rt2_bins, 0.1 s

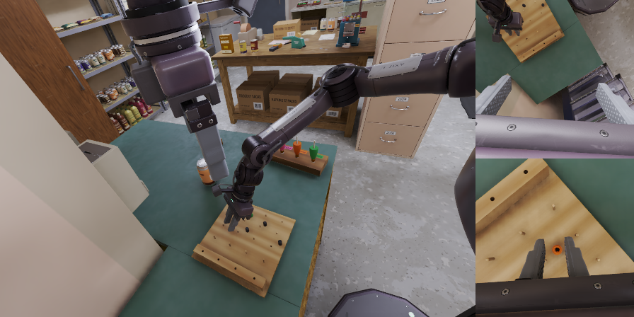R 625 -51 48, 34 37 -87, 73 -68 0, 25. L 504 87 513, 0 0 -100, -71 71 0, 110. Base. Camera 348 277 677, 38 -66 -64, -91 -37 -17

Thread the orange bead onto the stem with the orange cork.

0 128 128 123 128 128 128 198 128 128 128 128 128 128 0 128 128 128
